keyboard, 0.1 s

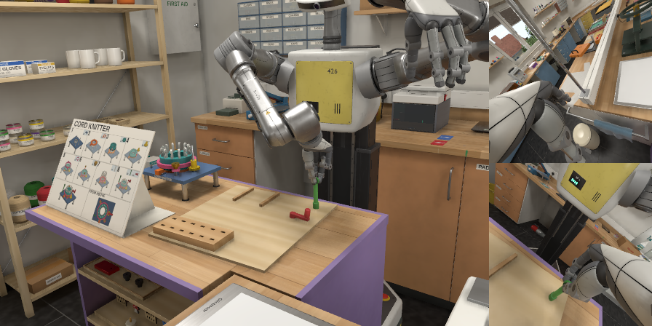R 186 411 1142, 3 100 5, 55 -6 83, 0, tips 17 43 134, 25 60 135, 7 58 135, -11 46 60. L 317 87 757, 0 100 0, -14 0 99, 104, tips 9 10 133, 25 -112 135, 7 -113 135, -11 -113 131. Base. Camera 1362, -1 30 96, 100 5 0

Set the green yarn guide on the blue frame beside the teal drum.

-
